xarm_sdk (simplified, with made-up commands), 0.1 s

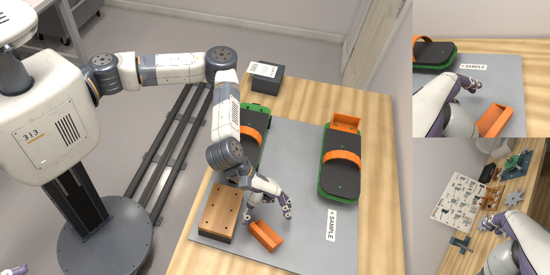R 484 -255 328, 64 74 -20, 69 -67 -29, 96, tips 15 -12 123, 21 106 124, 4 106 125, -13 107 122, -28 104 102. L 652 250 102, 33 -31 -89, -61 -79 5, 96, tips 15 12 123, 24 -106 124, 6 -106 125, -10 -40 66, -22 -39 59. Base. Camera 788 -139 880, -43 48 -76, 75 66 -1
right.set_servo_cartesian([484.2, -255.4, 327.9, -124.4, -69.2, -7.9])
right.set_gripper_position(850)
right.move_thumb(14.9, -12.0, 123.1)
right.move_index(21.1, 105.6, 124.2)
right.move_middle(3.9, 106.3, 125.3)
right.move_ring(-12.6, 106.7, 121.6)
right.move_little(-28.2, 104.4, 102.2)
left.set_servo_cartesian([651.7, 250.2, 101.6, 176.8, -27.0, -35.9])
left.set_gripper_position(850)
left.move_thumb(14.7, 12.0, 122.7)
left.move_index(23.7, -106.0, 124.2)
left.move_middle(6.2, -106.2, 125.4)
left.move_ring(-10.1, -40.4, 66.0)
left.move_little(-21.6, -38.8, 59.5)
base.move(0.0, 0.0, 0.0)

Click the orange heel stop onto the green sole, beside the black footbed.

right.set_servo_cartesian([484.3, -255.5, 327.7, -124.4, -69.2, -7.9])
left.set_servo_cartesian([654.2, 255.7, 101.5, 176.2, -29.0, -45.6])
left.move_thumb(14.7, 12.2, 122.7)
left.move_index(23.5, -105.5, 124.2)
left.move_middle(6.1, -106.0, 125.3)
left.move_ring(-10.1, -40.4, 66.2)
left.move_little(-21.4, -39.3, 59.1)
base.move(-0.1, 0.2, 0.0)
